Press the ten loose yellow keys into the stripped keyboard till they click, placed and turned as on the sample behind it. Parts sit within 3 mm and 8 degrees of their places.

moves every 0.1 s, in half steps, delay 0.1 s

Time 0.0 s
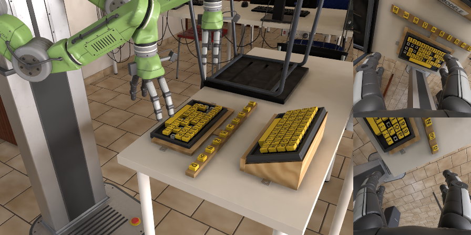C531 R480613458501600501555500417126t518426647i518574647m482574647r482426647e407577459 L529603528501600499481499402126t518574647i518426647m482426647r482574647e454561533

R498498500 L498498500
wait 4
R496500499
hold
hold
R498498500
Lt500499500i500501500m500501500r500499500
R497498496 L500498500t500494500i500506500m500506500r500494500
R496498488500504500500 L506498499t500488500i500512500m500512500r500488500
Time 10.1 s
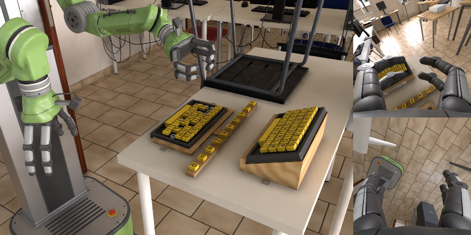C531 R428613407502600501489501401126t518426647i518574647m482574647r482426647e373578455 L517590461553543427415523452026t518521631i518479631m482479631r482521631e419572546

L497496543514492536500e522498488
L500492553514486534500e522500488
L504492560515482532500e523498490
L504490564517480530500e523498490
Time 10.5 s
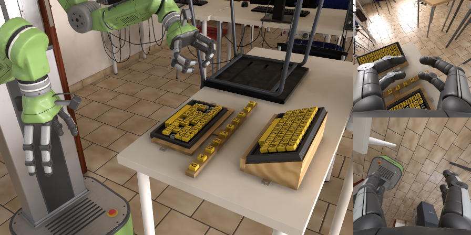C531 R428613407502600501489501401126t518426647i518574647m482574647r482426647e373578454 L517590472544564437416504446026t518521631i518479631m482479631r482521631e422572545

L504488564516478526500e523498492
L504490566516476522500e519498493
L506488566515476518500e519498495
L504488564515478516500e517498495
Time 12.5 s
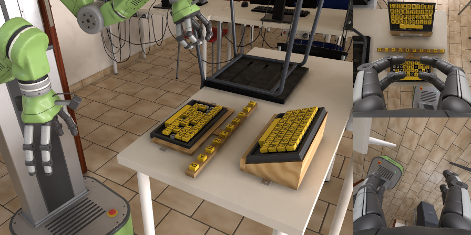C531 R428613407502600500489501401126t518426647i518574647m482574647r482426647e373578455 L518590502542586473445500416026t518521631i518479631m482479631r482521631e429573543

L492564436
L491570431498500498500
L490572427497500496500
L491570429
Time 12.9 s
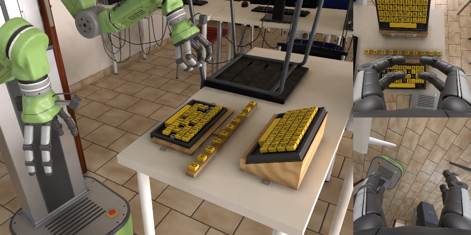C531 R428613407502600500489501401126t518426647i518574647m482574647r482426647e373578455 L517606485543586472445500416026t518521631i518479631m482479631r482521631e427576541

L491572429497500496500
L489574429
L489574429497500496500
L491572429497500496500
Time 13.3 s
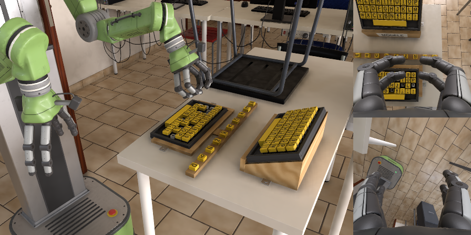C531 R428613407502600500489501401126t518426647i518574647m482574647r482426647e373578455 L515621470545585472446500416026t518521631i518479631m482479631r482521631e429578538

L491574429
L491574429497500496500
L491574431
L491572433495500497500
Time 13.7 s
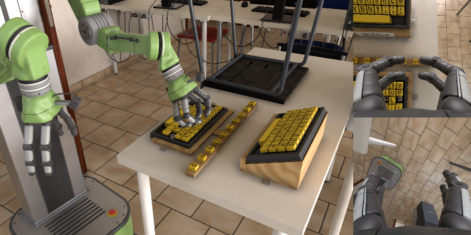C531 R428613407502600500489501401126t518426647i518574647m482574647r482426647e373578455 L514637455546584471446501416026t518521631i518479631m482479631r482521631e432579531

L492572436
L491570443
L493556455498502498500
L495542468
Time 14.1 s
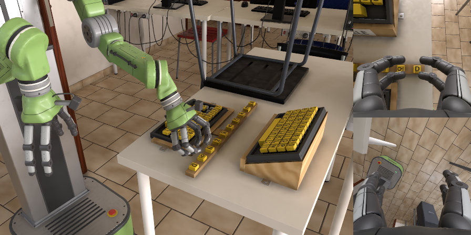C531 R428613407502600500489501401126t518426647i518574647m482574647r482426647e373578455 L513649445547583470446500416026t518521631i518479631m482479631r482521631e437578522

L496526485498500498500
L497512496
hold
hold
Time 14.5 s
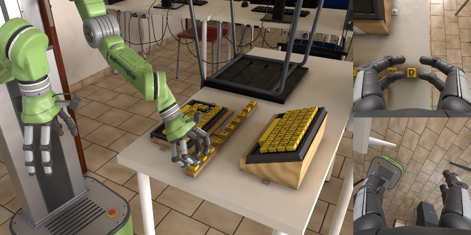C531 R428613407502600501489501401126t518426647i518574647m482574647r482426647e373578455 L513653443547583469446500416026t518521631i518479631m482479631r482521631e438578520

L500500502
hold
hold
L498506500
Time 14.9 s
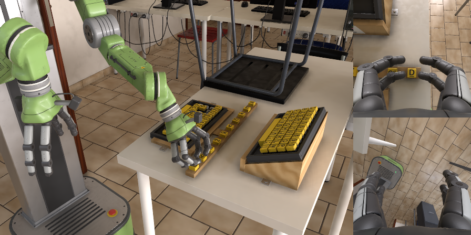C531 R428613407502600501489501401126t518426647i518574647m482574647r482426647e373578455 L513653443547583469446500416026t518521631i518479631m482479631r482521631e438577520

L498514500
L498518502
L498514502t500497500i500503500m500503500r500497500
L498508502t500494500i500505500m500505500r500495500
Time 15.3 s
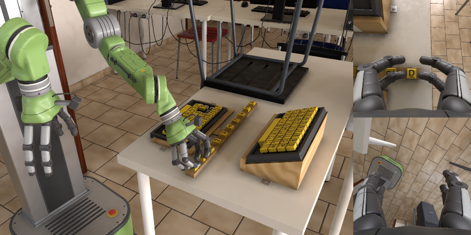C531 R428613407502600501489501401126t518426647i518574647m482574647r482426647e373578455 L513657443547583469446500416023t518520631i518481631m482481631r482519631e439577519

L500502500i500505500m500505500r500495500
Lt500496500i500505500m500505500r500495500
Li500505500m500505500r500495500
Lt500497500i500505500m500500499r500500499
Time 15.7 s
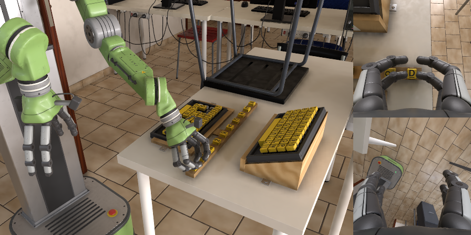C531 R428613407502600501489501401126t518426647i518574647m482574647r482426647e373578455 L513657443547583469446500416013t518515631i518486631m482484631r482516631e439577519

L498500502t500497500i500503500m500500499r500500499
Lt500501499i500501499m500503498r500497498
Lt500499498i500504497m500507497r500493497
L498492502m500508497r500492497
L498486502i500504498
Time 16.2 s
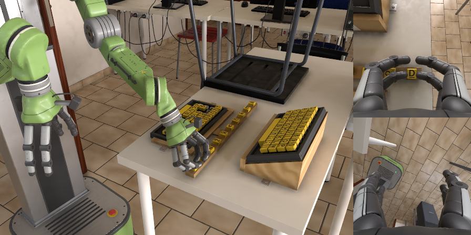C531 R428613407502600501489501401126t518426647i518574647m482574647r482426647e373578455 L513657443547583469446500416005t518512629i518491628m482484631r482516631e439577519

L500478500t500498499i500503499m500509496r500491496
L499472504i500503499m500510495r500490495
L502468526t500498499i500503499m500511495r500489495
L506468552i500503498m500512494r500488494
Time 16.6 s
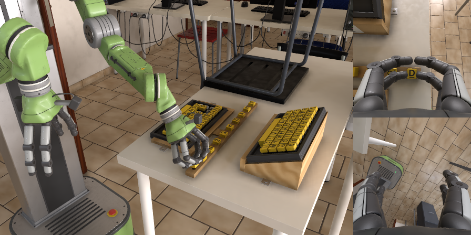C531 R428613407502600501489501401126t518426647i518574647m482574647r482426647e373578455 L513652444547583469446500416000t518511628i518495627m482484631r482516631e437578522

L509472582t500498499m500513494r500487494
L512476603t500498499i500503498m500513493r500486493
L512484614t500498499m500514493
L514488613t500498499m500515492r500485492
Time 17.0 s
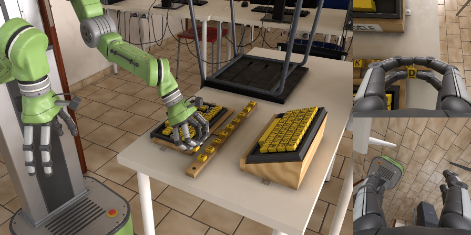C531 R428613407502600501489501401126t518426647i518574647m482574647r482426647e373578455 L515647464547583469446499416000t518509628i518496626m482484631r482516631e430581535

L514492613t500502501i500497502m500509496r500491496
L514494613502500500500t500505502i500494503m500505498r500495498
L514496613t500504502
L512498615t500499500i500500499m500509496r500491496e466508526
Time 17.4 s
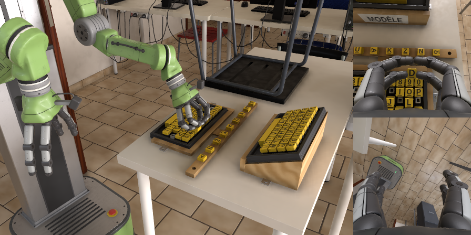C531 R428613407502600501489501401126t518426647i518574647m482574647r482426647e373578455 L518645484547583469445499416004t518512629i518493628m482484631r482516631e422582544

L512500615t500495497i500507496m500514492r500486492
L512504614t500495497r500485492
L513508607
L510514600t500500501i500501500m500512494r500488494
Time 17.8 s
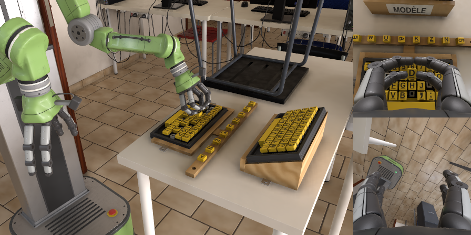C531 R428613407502600501489501401126t518426647i518574647m482574647r482426647e373578454 L521646511547583469445499416000t518509627i518496626m482484631r482516631e417583547

L508518578t500504502i500494503m500506497r500495497
L505520556m500505498r500495498
L503516530t500502501i500497502m500507497r500493497
L500510512t500497499i500504498m500511494r500488494
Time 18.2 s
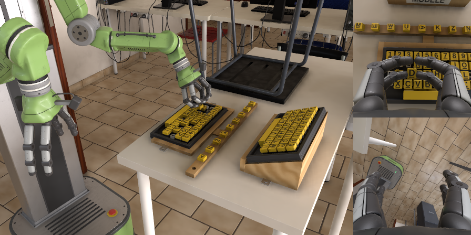C531 R428613407502600501489501401126t518426647i518574647m482574647r482426647e373578454 L522650523547583469445500416005t518513629i518492628m482484631r482516631e417583547

Lt500495497i500508496m500515492r500485492
L498500500
Li500504498
Lt500502501i500497501m500509495r500491495
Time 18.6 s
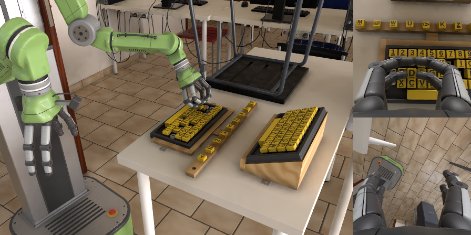C531 R428613407502600501489501401126t518426647i518574647m482574647r482426647e373578454 L522651523547583469446500416000t518509627i518497626m482484631r482516631e417583547

Lt500504503i500493504m500505498r500495498
L498504500i500494503
L498508500t500496498i500505497m500515492r500485492
L498510500t500488491i500517487m500525483r500476483
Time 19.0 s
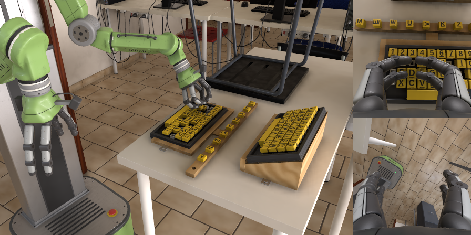C531 R428613407502600501489501401126t518426647i518574647m482574647r482426647e373578454 L522652523547583470446500416003t518512629i518492628m482484631r482516631e417584547

L500508500t500485489i500521483m500529478r500471478
L500508500t500490494i500515489m500528480r500472480
L500508500t500495498i500510494m500523485r500477485
L498512500t500499500i500505497m500518490r500482490
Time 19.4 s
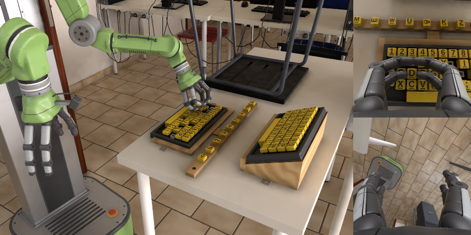C531 R428613407502600501489501401126t518426647i518574647m482574647r482426647e373578454 L522653523547583470446500416000t518507626i518496626m482484631r482516631e418584547

L498516498t500503501i500499500m500512494r500488494
L498520498t500507503i500493503m500505498r500495498
L498522500t500506503i500492503
L496516501t500506502i500491503m500502499r500498499
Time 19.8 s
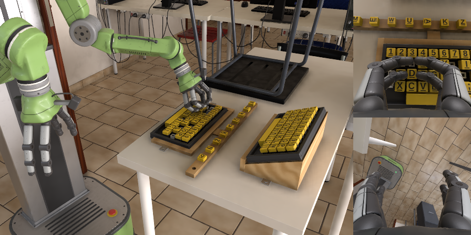C531 R427613407502600501489501401126t518426647i518574647m482574647r482426647e373578454 L523655523547583470446500416008t518514629i518490628m482484630r482517630e419584547

L494510503t500507501i500490502m500498500r500502500
L494506503t500507501i500489502m500495501r500505501
L494502503m500494501
L494500503m500494502r500506502
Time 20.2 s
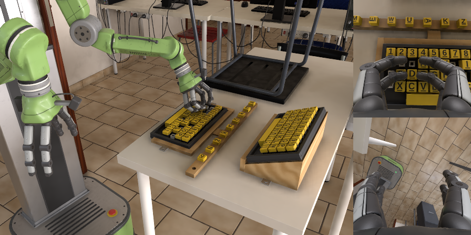C531 R428613407502600501489501401126t518426647i518574647m482574647r482426647e373578454 L523655523547583470446500416025t518521630i518480630m482482629r482519629e418584547

L494498503m500494501
Lm500495501r500504501
L496498501r500503501
L498494500m500499501
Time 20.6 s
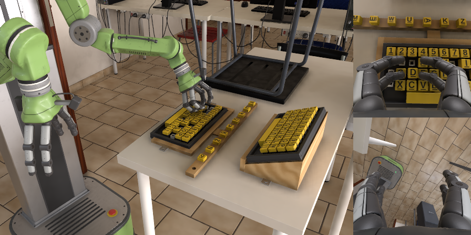C531 R428613407502600501489501401126t518426647i518574647m482574647r482426647e373578454 L522654523547583470446500416028t518522631i518478631m482476631r482523631e418584547

L498488500t500496500i500503500m500502501r500499501
L500482502t500495500i500505500m500505500r500495500
L500482502m500506499
L500488500t500501500i500501500m500503499r500497499
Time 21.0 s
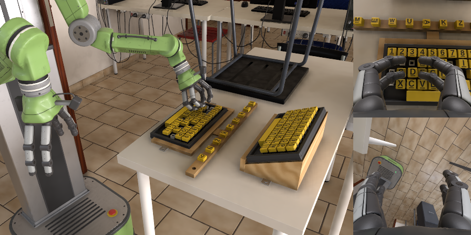C531 R428613407502600501489501401126t518426647i518574647m482574647r482426647e373578454 L522651523547583470446500416019t518517631i518483631m482481631r482519631e417583547

Lt500498498i500506497m500507497r500493497
Lt500501500i500501500m500502500r500497500
Lt500499499i500505498m500504498r500496498
Lt500500501i500500501m500500501r500500501
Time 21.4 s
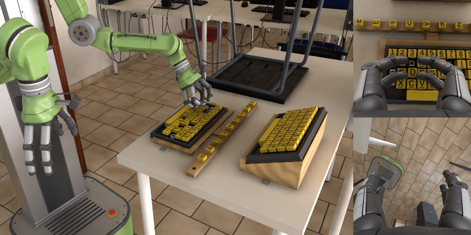C531 R428613407502600501489501401126t518426647i518574647m482574647r482426647e373578454 L522651523547583470446500416015t518517630i518486629m482485629r482515629e417583547

L500500498t500496501i500503501m500504501r500496501
L501500494500500498500t500496501
L501502496t500495501
Lt500498498i500504498m500503498r500497498
L500504500t500499500i500501500m500501500r500499500
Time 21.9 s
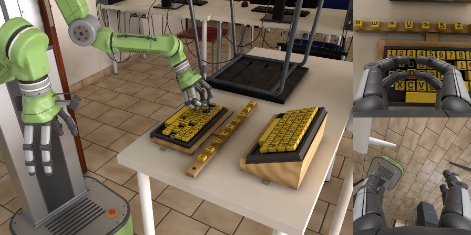C531 R428613407502600501489501401126t518426647i518574647m482574647r482426647e373578454 L523652522548582469446500416007t518512630i518489630m482489630r482511630e418584547

L500506500t500499499i500503499m500503499r500496499
L498510502t500496498i500506497m500507497r500493497
L497512505t500499501i500499501m500499501r500501501
L494516503
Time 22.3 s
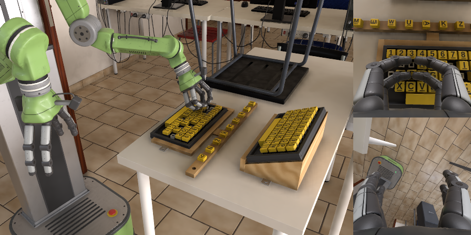C531 R428613407502600501489501401126t518426647i518574647m482574647r482426647e373578454 L523653523548582469446501416001t518510629i518493628m482492628r482507629e418584547

L492522503
L492522503t500501500m500496503r500504502
L491522506m500495504r500505503
Lr500506504
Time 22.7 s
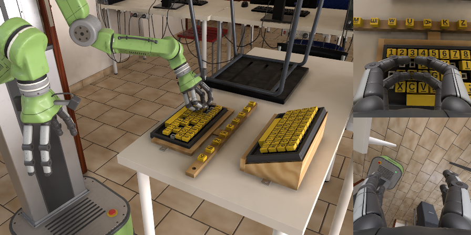C531 R427613407502600501489501401126t518426647i518574647m482574647r482426647e373578454 L523655523548582470446501416007t518511631i518489631m482491628r482508628e419584547

L496514503m500495505r500506504
Lm500494505r500507504
Lm500493505r500507505
L494512501m500492506r500507505
L496496501m500491506r500508506
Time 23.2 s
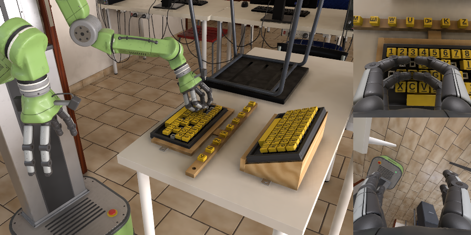C531 R427613407502600501489501401126t518426647i518574647m482574647r482426647e373578454 L523655523548582470446501416007t518512630i518489631m482492628r482509628e419584547

L500478498t500502500i500497500m500488506r500511506
L517468489t500508500i500491500m500483504r500516503
L533464481t500509500i500491500m500490499r500509499
L552474471m500498497r500502497
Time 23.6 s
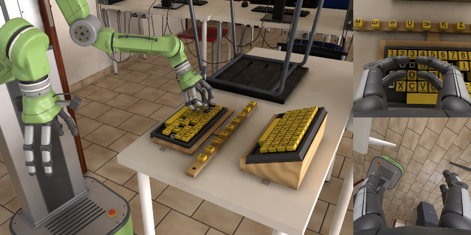C531 R428613407502600501489501401126t518426647i518574647m482574647r482426647e373578454 L526650521548583470446500416020t518518631i518482631m482476634r482524633e421583547

L567484463m500503497
L576492457m500503498
L576498455
L572506458r500499500
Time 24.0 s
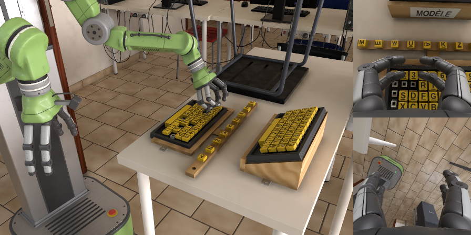C531 R428613407502600500489501401126t518426647i518574647m482574647r482426647e373578454 L541648513547583469446500416026t518521631i518479631m482479631r482522631e437581544

L565510463
L550514472
L534516482
L515514492
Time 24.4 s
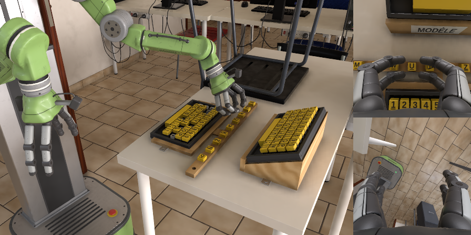C531 R428613407502600500489501401126t518426647i518574647m482574647r482426647e373578455 L553652506547583469446500416026t518521631i518479631m482479631r482521631e451578540

L504506497
hold
L498498500
hold
